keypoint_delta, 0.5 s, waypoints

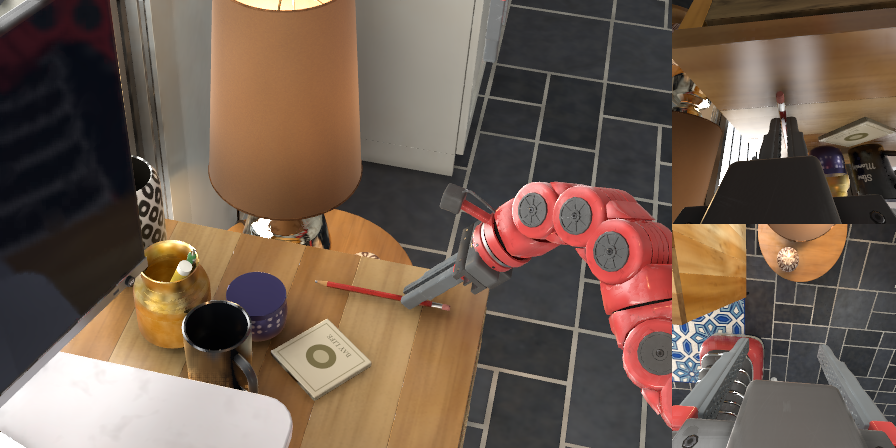R 234 857 1252, 0 100 0, 24 0 97, 80. L 122 1041 945, -61 78 15, -23 0 -97, 6. Camera 1063, 2 70 72, 100 -2 0

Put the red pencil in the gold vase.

R500500500500500500500499500 L450386490507499531490483517
